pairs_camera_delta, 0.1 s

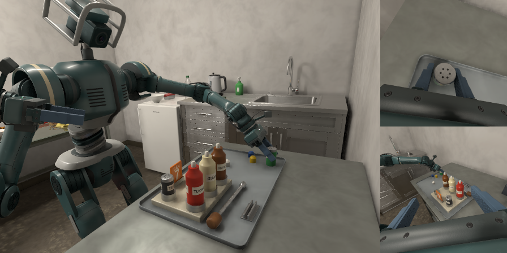R -255 -23 500, 89 13 43, 41 16 -90, 110. L 311 108 823, 63 77 -11, -48 27 -84, 41. Base. Camera 390, -6 -96 -27

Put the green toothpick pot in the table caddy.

L: position x=+0 y=+0 z=+0 grip=-8 | base forward=+0 left=+0 turn_left=+0.0
